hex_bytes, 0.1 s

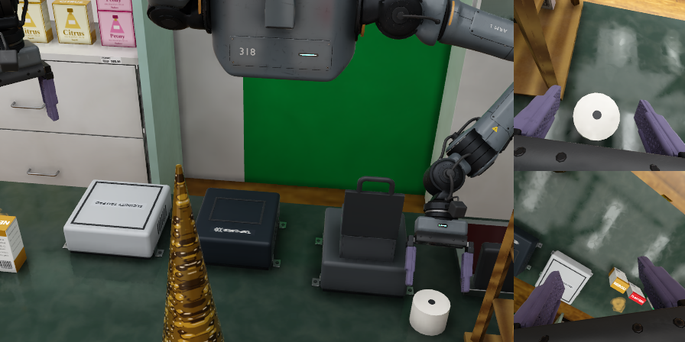R -385 501 915, 3 100 -5, -81 0 -59, 94. L 348 853 908, -12 69 -72, -99 0 17, 94. Camera 960, 0 55 84, 100 0 0

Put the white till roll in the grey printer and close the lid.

8008008008008008000007AD80185B8287FD7DD000
